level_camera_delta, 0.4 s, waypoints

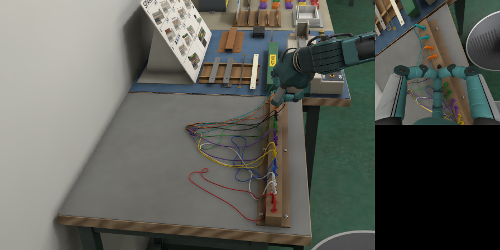R 211 600 1035, -16 92 37, 38 40 -83, 3, tips 0 -9 135, 8 5 136, -9 5 136. Base. Camera 677, -3 54 84, 100 6 0

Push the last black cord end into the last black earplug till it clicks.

R486505500500500501497t500504497i495498497m506498497 B500500500
